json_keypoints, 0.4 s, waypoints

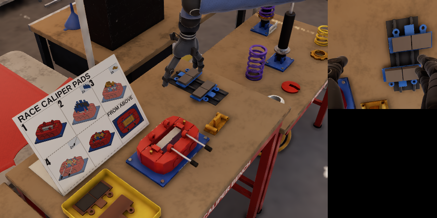R 995 -200 105, 11 2 -99, -13 -99 -4, 150, tips 0 -87 176, 15 85 178, -15 86 178. Base. Camera 220 689 1000, 52 -52 -68, -72 -69 -2
{"arm": {"points": [982.5, -202.3, 223.9, 1005.9, -115.2, 107.6, 984.6, -284.0, 101.5], "thumb": [0.0, -87.2, 176.5], "index": [15.2, 85.4, 178.0], "middle": [-15.2, 85.5, 178.3]}, "base": [0.0, 0.0, 0.000]}

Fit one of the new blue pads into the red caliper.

{"arm": {"points": [1040.7, -288.8, 177.7, 1032.4, -204.1, 57.7, 1047.5, -373.8, 57.7], "index": [15.2, 86.0, 178.1], "middle": [-15.2, 84.7, 178.4]}}
